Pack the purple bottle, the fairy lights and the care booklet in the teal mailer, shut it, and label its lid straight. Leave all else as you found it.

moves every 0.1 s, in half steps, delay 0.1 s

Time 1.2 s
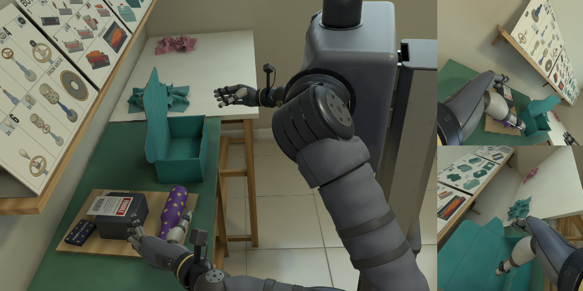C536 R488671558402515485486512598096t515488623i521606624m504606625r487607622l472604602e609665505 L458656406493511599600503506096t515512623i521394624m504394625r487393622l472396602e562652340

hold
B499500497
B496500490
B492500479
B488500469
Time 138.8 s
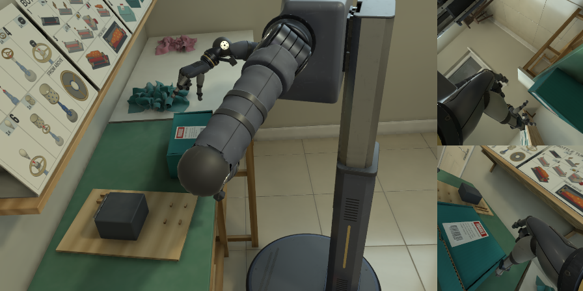C536 R458677576464590475427456448072t515488622i515605624m506544574r490541566l479539559e568664614 L488683510450511586417465457071t515512623i515395623m506457574r490460566l478461559e485618396

R503512405502494499500
R503512405502492499500e482522455
R503512405500492497500e481520454
R501512412e482520453
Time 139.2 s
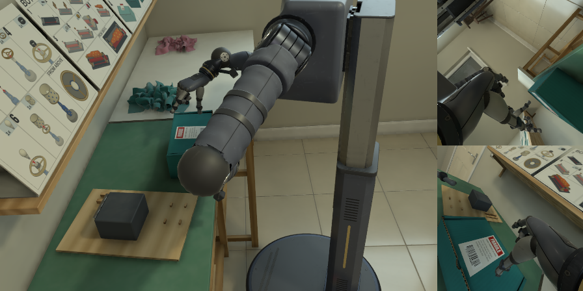C536 R458680555466590474429457444072t515488622i515605624m506544574r490541566l479539559e564670604 L488683510450511586417465457071t515512623i515395623m506457574r490460566l478461559e485618396

R503518423500496500500
R502526452500496500500
R502534483 L501500502
R500532500
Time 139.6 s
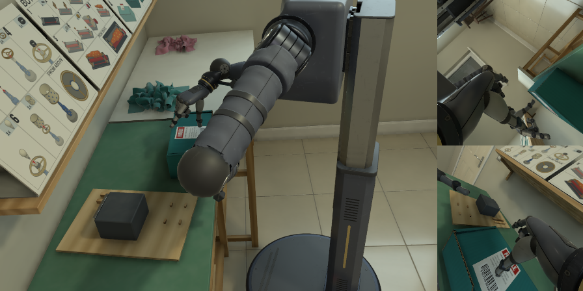C536 R459685542468591473430458442072t515488622i515605624m506544574r490541566l479539559e561673595 L488683510450511586417465457071t515512623i515395623m506457574r490460566l478461559e485618396

R500526503
R500514500
R502502499
R502490499
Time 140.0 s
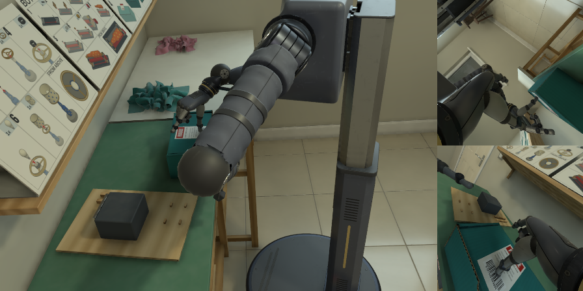C536 R459689542468591473430458442072t514488622i515605624m506544574r490541566l479539559e563673595 L488683510450511586417465457071t515512623i515395623m506457574r490460566l478461559e485618396

R504480502
R517484502
R531496501
R526512500
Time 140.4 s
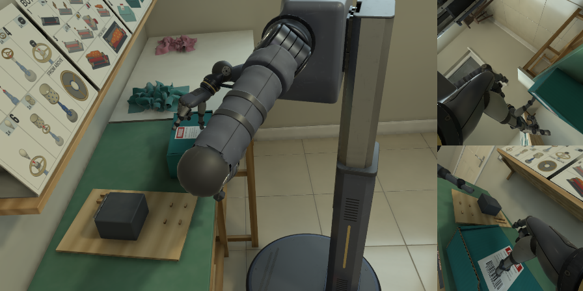C536 R461686542468591473430458442072t514488622i515605624m506544574r490541566l479539559e564674595 L488683510450511586417465457071t515512623i515395623m506457574r490460566l478461559e485618396

R510522500e513498507
R500516500
R498506501
hold
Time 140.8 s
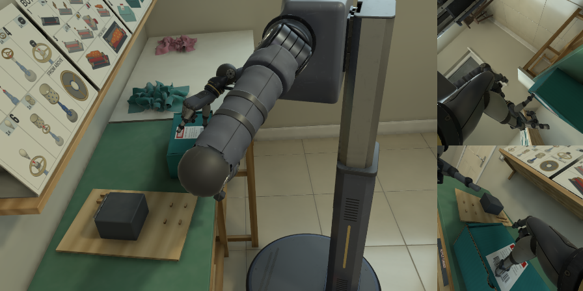C536 R463689542468591473430458442072t515487622i515605624m506544574r490541566l479539559e567673596 L488683510450511586417465457071t515512623i515395623m506457574r490460566l478461559e485618396

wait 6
Rt500500499
Rt500498499
Rt500496498
hold
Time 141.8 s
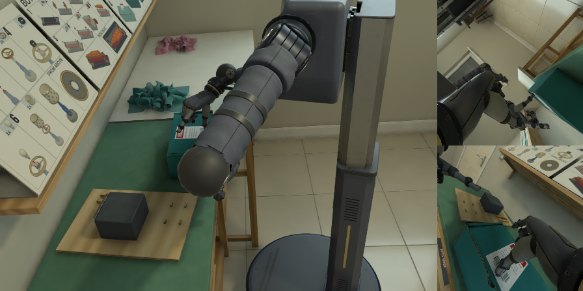C536 R463689542468591473430458442072t515487622i515605624m506544574r490541566l479539559e567673596 L488683510450511586417465457071t515512623i515395623m506457574r490460566l478461559e485618396

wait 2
R501476502
R499454508e491504489
R493454533500502503500t500501501e497502493
R493472562498504501500t500503502
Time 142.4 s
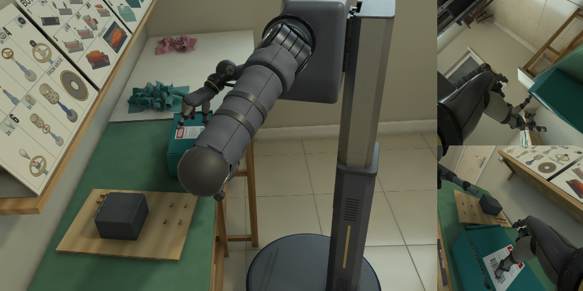C536 R463684543467591473430458442075t515484621i515605624m506544574r490541566l479539559e566674595 L488683510450511586417465457071t515512623i515395623m506457574r490460566l478461559e485618396

R491482584498506501500t500503502
R490486596498506501500
R488488597498506501500
R488488597498506501500
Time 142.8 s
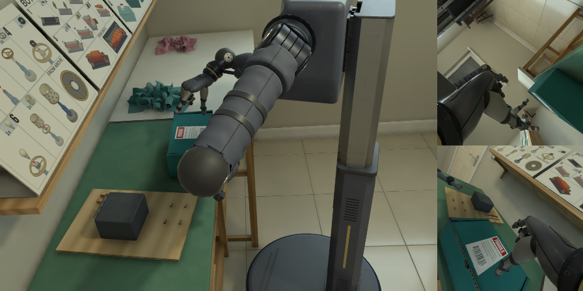C536 R462680559466590473429456445072t515488623i515605624m506544574r490541566l479539559e568671602 L488683510450511586417465457071t515512623i515395623m506457574r490460566l478461559e485618396

R487488595500506500500
R487486595501506502500
R488486597500508503500
R490490590498508501500
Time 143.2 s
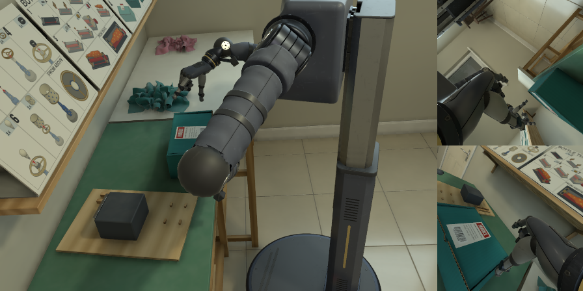C536 R459677579464590474427456448072t515488623i515605624m506544574r490541566l479539559e568666611 L488683510450511586417465457071t515512623i515395623m506457574r490460566l478461559e485618396

R494494556
hold
hold
hold
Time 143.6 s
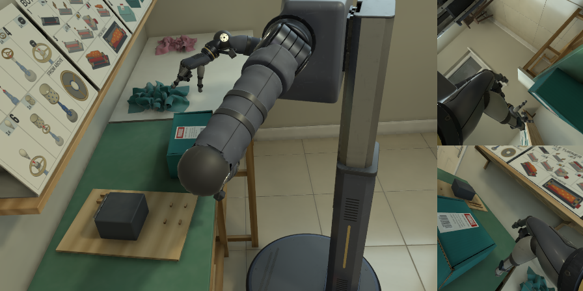C536 R457675592462589475425455451072t515488623i515605624m506544574r490541566l479539559e568663615 L488683511450511586417465457071t515512623i515395623m506457574r490460566l478461559e485618396

hold
R501500502
hold
hold
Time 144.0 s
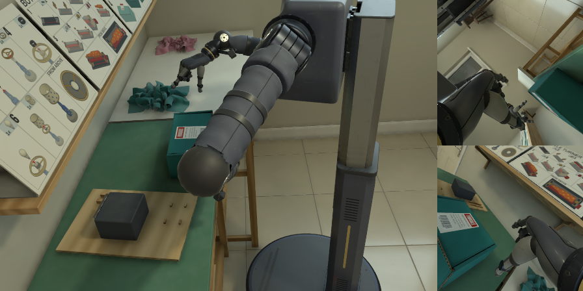C536 R457675592462589475425455451072t515488623i515605624m506544574r490541566l479539559e568663615 L488683510450511586417465457071t515512623i515395623m506457574r490460566l478461559e485618396

hold
hold
hold
hold
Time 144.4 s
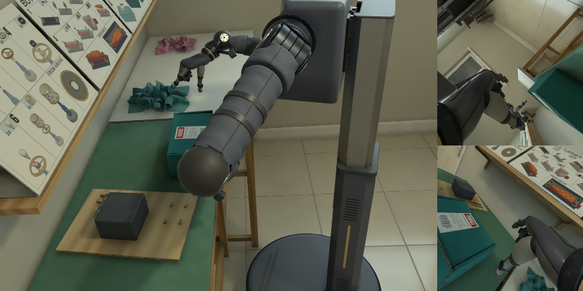C536 R457675592462589475425455451072t515488623i515605624m506544574r490541566l479539559e568663615 L488683510450511586417465457071t515512623i515395623m506457574r490460566l478461559e485618396

hold
hold
hold
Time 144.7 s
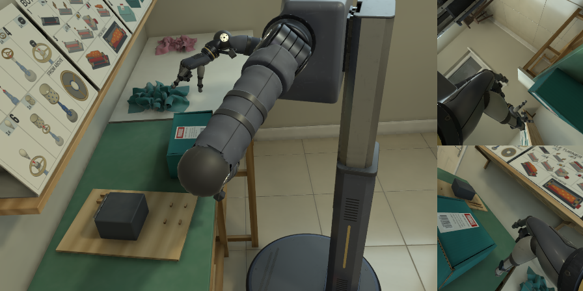C536 R457675592462589475425455451072t515488623i515605624m506544574r490541566l479539559e568663615 L488683510450511586417465457071t515512623i515395623m506457574r490460566l478461559e485618396

hold
hold
hold
hold
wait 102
done
